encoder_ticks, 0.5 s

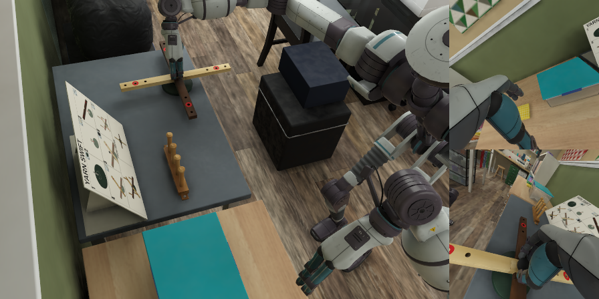R joints 138 90 -106 73 126 -81 -79, 573 -745 77, -2 0 -100, 52 85 -1, 23, tips 21 35 153, 34 78 154, 9 78 154. L joints 110 41 -37 105 57 -111 41, 766 235 345, 0 0 -100, -100 0 0, 119, tips 22 14 152, 30 -130 154, 6 -130 154. Torso joints 331. Base. Camera 1218 365 1210, -40 -47 -78, -82 57 8
3614,3074,844,2879,3484,1126,1152,23,21,35,153,34,78,154,9,78,154,3301,2513,1627,3246,2699,790,2514,119,22,14,152,30,-130,154,6,-130,154,331,0,0,2048

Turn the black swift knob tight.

3604,3194,888,3096,3211,1396,1765,7,24,61,145,32,67,151,8,68,150,3301,2512,1627,3245,2699,790,2513,119,22,14,152,30,-130,154,6,-130,154,331,0,0,2048
